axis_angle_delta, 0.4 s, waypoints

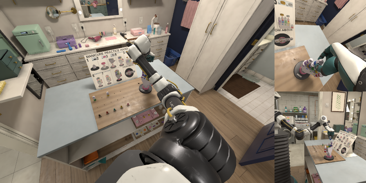R 453 -604 255, 0 1 -100, 26 -97 -1, 6, tips 17 32 124, 16 60 125, 7 45 62, -11 43 55, -22 42 50. Base. Head -48 46. Camera 55 -66 677, 45 -51 -73, -74 -67 1

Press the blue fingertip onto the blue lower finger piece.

position: -0.5 -0.7 -2.2; rotation: -0.06 0.10 -0.99 5.5; gripper: 0.0; thumb: 0.1 1.1 -0.3; index: 0.2 -1.1 -0.4; middle: 0.0 0.0 0.0; ring: 0.1 0.0 0.0; little: 0.1 0.0 0.0
base: 0.0 0.0 0.0
head: 0.2 0.0
